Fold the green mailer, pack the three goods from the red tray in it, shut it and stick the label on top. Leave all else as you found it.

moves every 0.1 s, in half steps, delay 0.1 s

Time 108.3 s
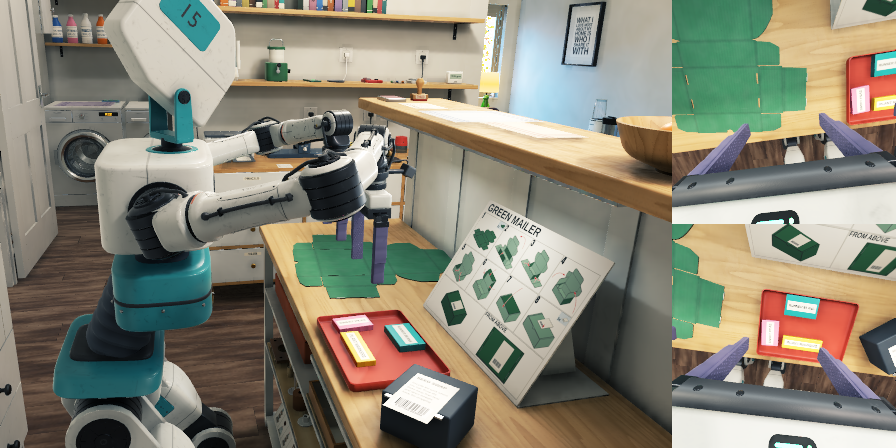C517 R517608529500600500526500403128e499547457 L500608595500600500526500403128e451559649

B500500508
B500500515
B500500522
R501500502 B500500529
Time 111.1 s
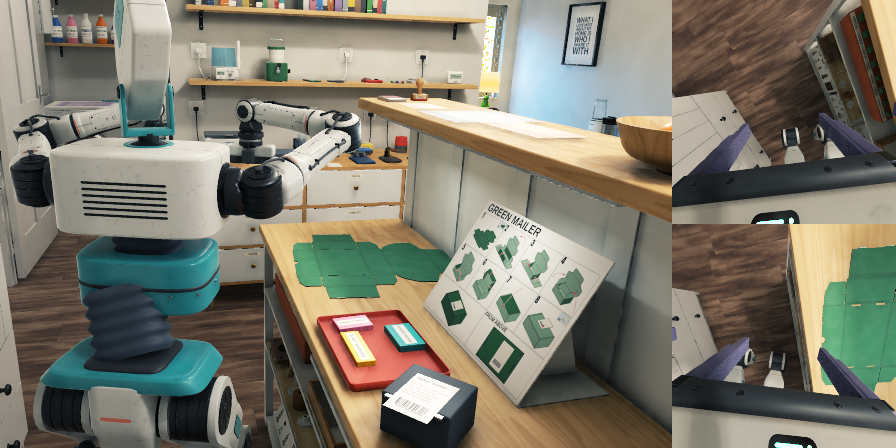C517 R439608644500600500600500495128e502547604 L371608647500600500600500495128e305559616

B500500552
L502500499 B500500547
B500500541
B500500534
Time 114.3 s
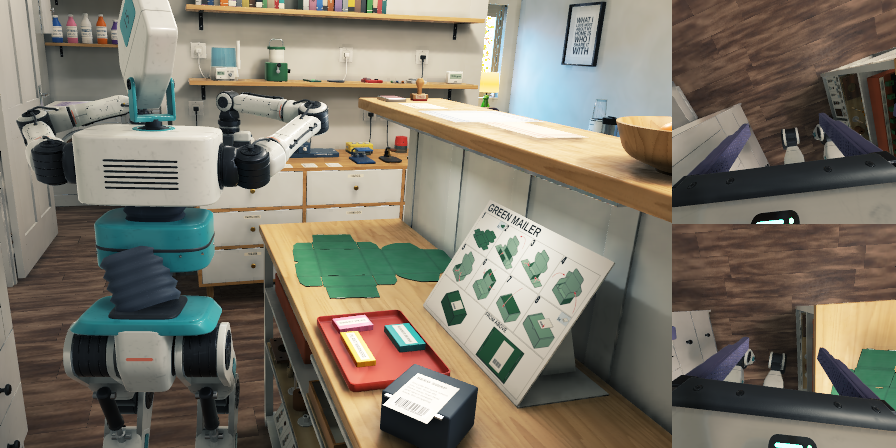C517 R418608703500600500600500503128e485547668 L351608701500600500600500503128e287559666

L501500502 B500500436
B500500431
B500500428
B500500425
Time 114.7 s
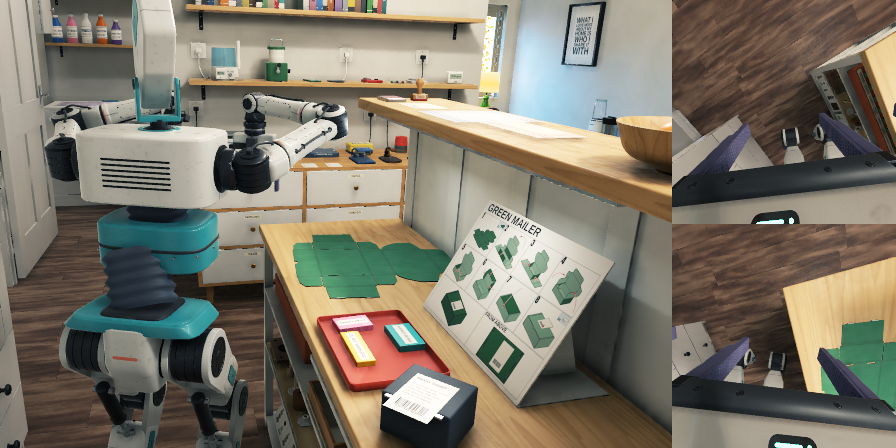C517 R440608695500600500599500483128e498547647 L373608706500600500599500483128e304559684

B500500422
R502500499 B500500420
B500500418
B500500417
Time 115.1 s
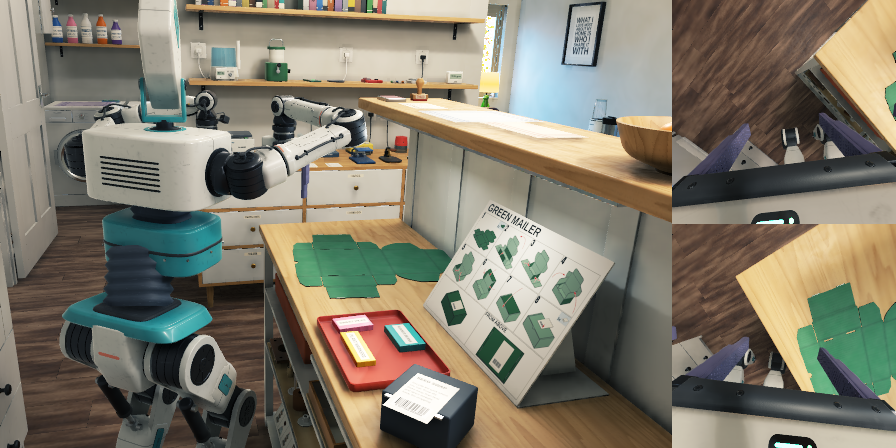C517 R463608679500600500592500460128e509547619 L401608706500600500592500460128e329559701

B500500417
B500500418
B500500419
B500500420
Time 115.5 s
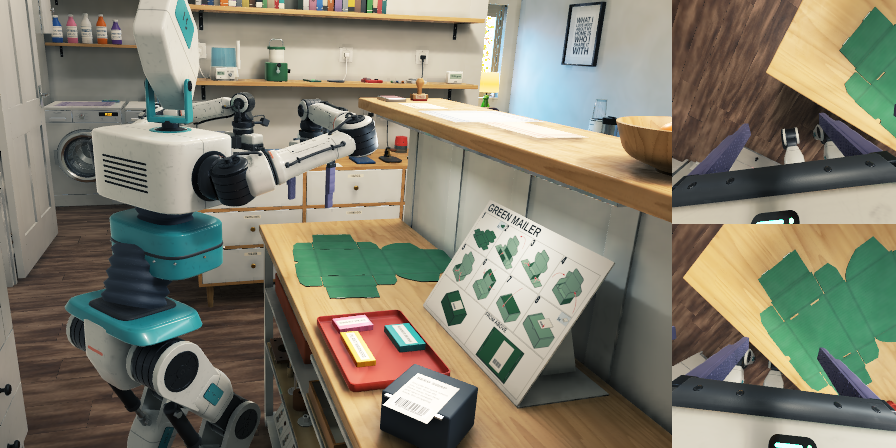C517 R484608657500600500579500438128e513547587 L431608699500600500579500438128e359559712

B500500422
B500500425
B500500428
B500500431
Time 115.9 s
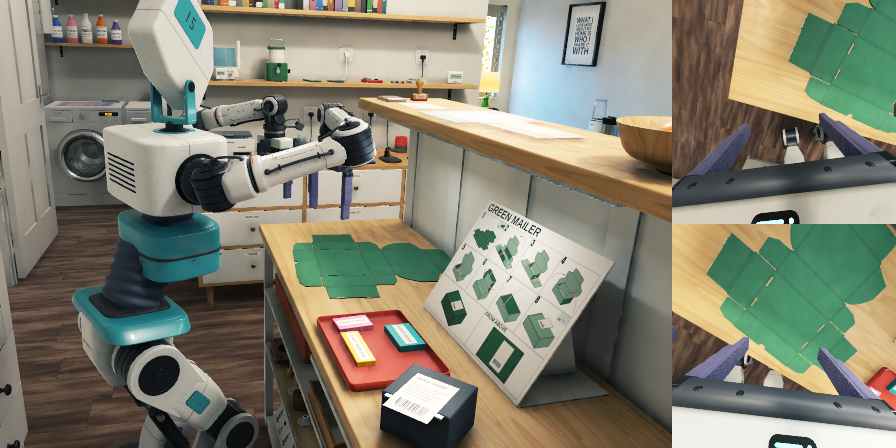C517 R497608632500600501562500421128e508547557 L456608685500600500562500421128e390559716

B500500436
R498500501 B500500441
B500500446
B500500451
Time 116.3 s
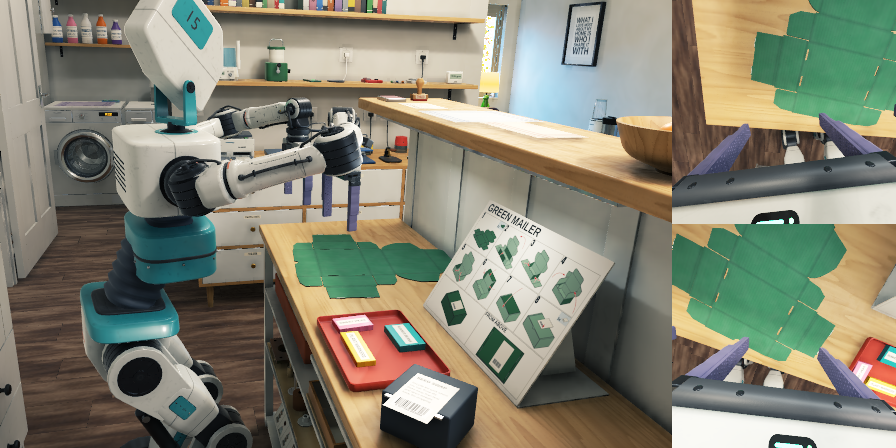C517 R503608609500600501545500410128e500547534 L473608670500600500545500411128e415559713

B500500456
L498500501 B500500462
B500500469
R501500502 B500500476
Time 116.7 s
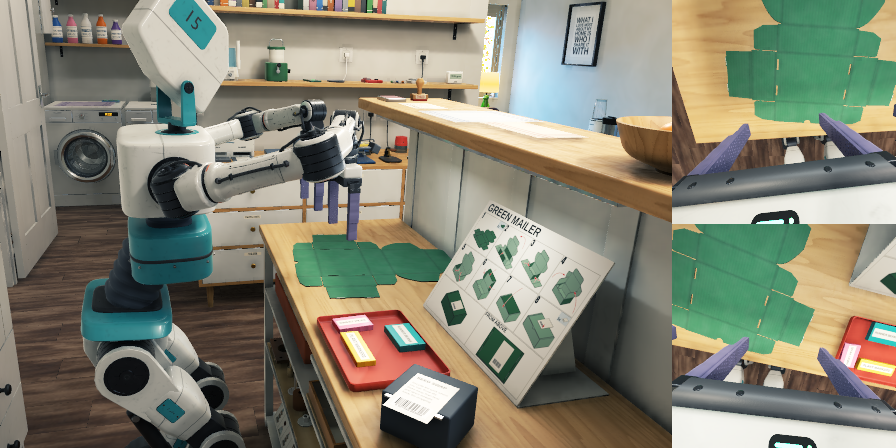C517 R505608593500600501532500405128e491547519 L484608657500600500532500405128e431559708

B500500483
R499500503 L499500503 B500500490
hold
hold
